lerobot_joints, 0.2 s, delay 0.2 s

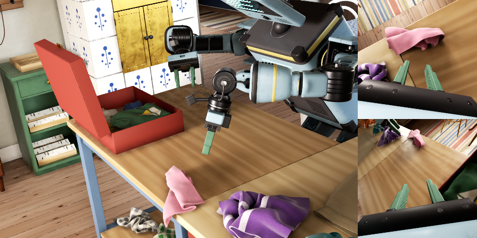R joints 119 55 -64 122 92 -61 13, 512 -120 191, 37 65 -67, 83 -55 -7, 45. L joints 136 42 -93 81 88 -77 1, 675 264 126, 35 -8 -93, -60 -79 -15, 39. Torso joints 279. Base. Camera 1375 1458 791, -43 -82 -38, -86 50 -11
{"right_j1.pos": 119.1, "right_j2.pos": 55.3, "right_j3.pos": -64.5, "right_j4.pos": 122.3, "right_j5.pos": 91.8, "right_j6.pos": -61.4, "right_j7.pos": 13.4, "right_grip.pos": 41, "left_j1.pos": 136.1, "left_j2.pos": 41.9, "left_j3.pos": -92.6, "left_j4.pos": 81.1, "left_j5.pos": 88.2, "left_j6.pos": -77.1, "left_j7.pos": 1.3, "left_grip.pos": 35, "t1.pos": 278.5, "forward.pos": 0.0, "left.pos": 0.0, "turn_left.pos": 0.0}

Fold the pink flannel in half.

{"right_j1.pos": 116.8, "right_j2.pos": 55.8, "right_j3.pos": -63.9, "right_j4.pos": 127.6, "right_j5.pos": 90.8, "right_j6.pos": -53.8, "right_j7.pos": 8.4, "right_grip.pos": 41, "left_j1.pos": 136.3, "left_j2.pos": 36.6, "left_j3.pos": -95.4, "left_j4.pos": 72.4, "left_j5.pos": 86.4, "left_j6.pos": -78.5, "left_j7.pos": 6.4, "left_grip.pos": 35, "t1.pos": 279.6, "forward.pos": 0.1, "left.pos": -0.2, "turn_left.pos": 0.0}
